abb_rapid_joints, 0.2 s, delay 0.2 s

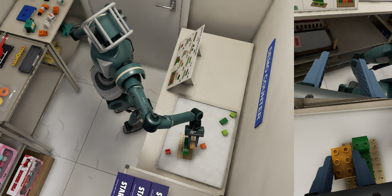R joints 32 104 -59 99 -116 87 130, 220 -685 122, -36 -56 -75, -84 55 -1, 31. L joints -44 31 45 137 -68 87 -69, 220 249 144, 23 -85 -47, -97 -26 0, 46. Torso joints 384. Base. Camera -132 -940 1741, 14 37 -92, 89 -45 -5
T_ROB_R: MoveAbsJ [31.6,103.9,-58.7,99.0,-116.5,86.6,130.0], vmax, fine, tool0;
T_ROB_R: g_MoveTo 30.7;
T_ROB_L: MoveAbsJ [-43.6,31.2,44.7,137.1,-68.4,86.7,-68.6], vmax, fine, tool0;
T_ROB_L: g_MoveTo 46.1;
Set_torso [383.7];
Set_base [0.0,0.0,0.0];

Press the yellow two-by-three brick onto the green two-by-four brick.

T_ROB_R: MoveAbsJ [32.2,107.4,-62.8,104.3,-113.9,85.8,135.9], vmax, fine, tool0;
T_ROB_R: g_MoveTo 0.0;
